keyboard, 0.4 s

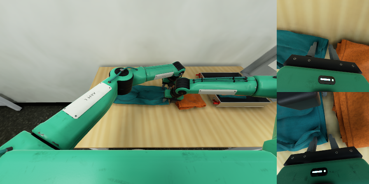R 209 557 377, -11 97 21, 99 13 -11, 42. L 222 557 504, -9 99 13, 99 11 -10, 42. Base. Head 0 50. Camera 579, 0 77 64, 100 0 0

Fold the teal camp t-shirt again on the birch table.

R> f2 L> d1 f2
